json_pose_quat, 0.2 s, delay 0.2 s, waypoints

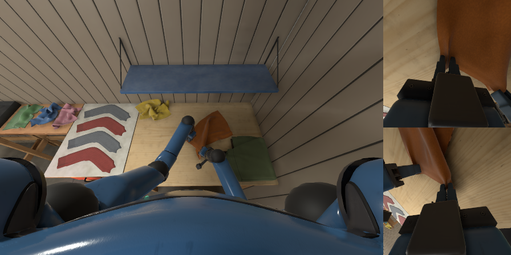R 396 -65 53, 40 27 -88, -47 -76 -45, 7. L 519 21 16, 0 0 -100, -62 -78 0, 13. Base. Head 0 58. Camera 99 0 848, 53 0 -85, 0 -100 0
{"right": {"position": [0.396, -0.065, 0.053], "rotation": [0.194, -0.925, 0.286, -0.157], "gripper": 0.007}, "left": {"position": [0.519, 0.021, 0.016], "rotation": [0.001, -0.945, 0.328, -0.001], "gripper": 0.013}, "base": [0.000, 0.000, 0.000], "head": [0.000, 1.012]}

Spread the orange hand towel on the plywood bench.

{"right": {"position": [0.397, -0.065, 0.053], "rotation": [0.193, -0.925, 0.286, -0.156]}, "left": {"position": [0.519, 0.021, 0.013], "rotation": [0.005, -0.945, 0.328, -0.003], "gripper": 0.008}, "base": [0.000, 0.000, 0.001], "head": [0.009, 1.009]}
